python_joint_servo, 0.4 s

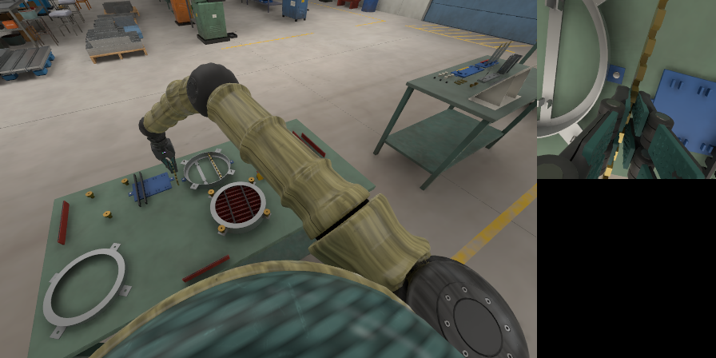R joints 104 -11 26 53 -28 -55 31, 923 114 87, 1 0 -100, -5 100 0, 6. Torso joints 781. Base. Camera 121 -32 776, 60 -27 -76, -41 -91 0
arm.servo_j([1.810, -0.200, 0.447, 0.919, -0.482, -0.956, 0.542])
arm.gripper.move(0.006)
torso.move(0.781)
base.move(0.000, 0.000, 0.000)

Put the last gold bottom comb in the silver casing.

arm.servo_j([1.872, -0.081, 0.417, 1.088, -0.500, -0.872, 0.460])
arm.gripper.move(0.000)
